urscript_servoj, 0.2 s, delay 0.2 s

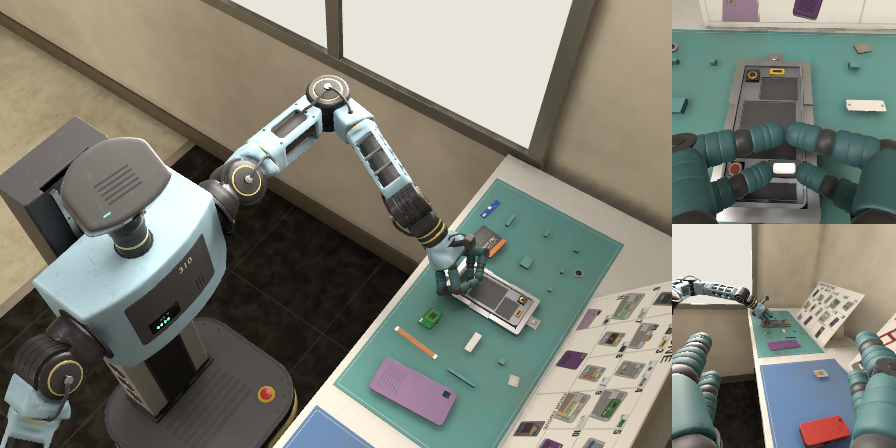R joints 24 57 31 98 -43 93 -132, 392 -335 289, 27 96 -7, 96 -26 10, 112, tips 19 -66 131, 19 66 131, -19 66 131, -19 -66 131. L joints 51 93 -52 120 -120 46 -48, 540 396 39, 76 1 -65, 1 -100 0, 0, tips 19 8 107, 19 -7 106, -19 -16 110, -19 17 110. Torso joints 521. Base. Camera 763 -325 1290, -36 45 -82, 80 59 -3
servoj([0.4121, 0.9957, 0.5438, 1.7141, -0.7563, 1.6234, -2.3094]) # right
rq_move(0) # right
set_thumb([0.019, -0.066, 0.131]) # right
set_index([0.019, 0.066, 0.131]) # right
set_middle([-0.019, 0.066, 0.131]) # right
set_ring([-0.019, -0.066, 0.131]) # right
servoj([0.8835, 1.6179, -0.9160, 2.0940, -2.0952, 0.7966, -0.8447]) # left
rq_move(255) # left
set_thumb([0.019, 0.008, 0.107]) # left
set_index([0.019, -0.007, 0.106]) # left
set_middle([-0.019, -0.016, 0.110]) # left
set_ring([-0.019, 0.017, 0.110]) # left
set_torso([0.521])
set_base([0.000, 0.000, 0.0000])

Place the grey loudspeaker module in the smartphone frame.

servoj([0.8784, 1.5960, -0.9154, 2.0654, -2.0551, 0.8128, -0.9065]) # left
set_thumb([0.019, -0.003, 0.097]) # left
set_index([0.019, 0.008, 0.090]) # left
set_middle([-0.019, 0.006, 0.090]) # left
set_ring([-0.019, -0.005, 0.090]) # left
set_base([0.000, 0.000, -0.0001])
